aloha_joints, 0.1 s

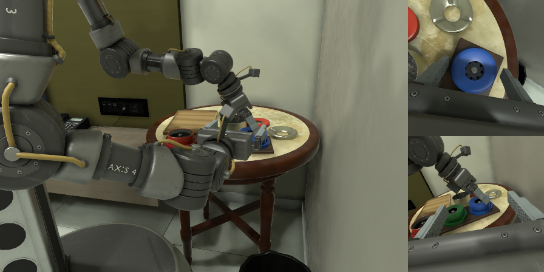R joints -18 4 2 89 -47 17 -10, 395 -105 270, 72 69 0, 69 -72 0, 110. L joints 17 6 -47 85 -3 -66 -145, 519 23 208, 48 -15 -87, -30 -95 0, 96. Torso joints 663. Base. Camera 56 -697 532, 36 85 -38, 91 -40 -4
[0.298, 0.099, -0.829, 1.479, -0.048, -1.154, -2.539, 0.87, -0.314, 0.078, 0.039, 1.559, -0.815, 0.291, -0.173, 1.00, 0.663, 0.000, 0.000, 0.000]

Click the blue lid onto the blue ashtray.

[0.308, 0.097, -0.826, 1.504, -0.056, -1.193, -2.536, 0.51, -0.314, 0.078, 0.039, 1.558, -0.815, 0.291, -0.172, 1.00, 0.663, 0.000, 0.000, -0.001]
